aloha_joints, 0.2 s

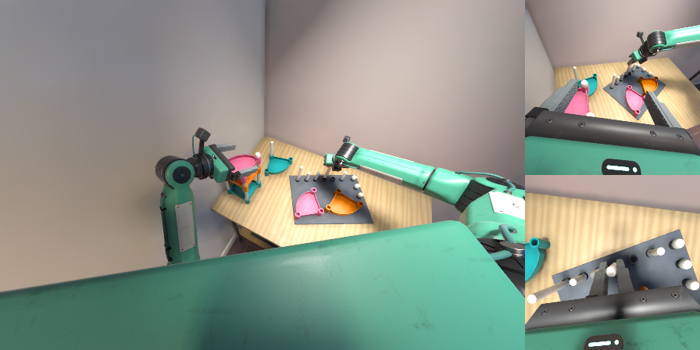R joints 41 59 -69 93 -141 57 64, 606 -436 943, 41 -14 -90, -32 -95 1, 14. L joints 8 -5 -14 131 38 -86 151, 493 -2 1215, 46 -77 -44, -86 -51 0, 110. Torso joints 872. Base. Camera 125 -13 1651, 55 -8 -83, -15 -99 0
[0.133, -0.081, -0.242, 2.284, 0.663, -1.508, 2.630, 1.00, 0.713, 1.023, -1.196, 1.620, -2.456, 0.988, 1.110, 0.13, 0.872, 0.000, 0.000, 0.000]

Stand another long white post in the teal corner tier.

[0.134, -0.081, -0.241, 2.283, 0.664, -1.508, 2.630, 1.00, 0.769, 1.044, -1.179, 1.671, -2.387, 1.035, 1.016, 0.00, 0.872, 0.000, 0.000, 0.000]
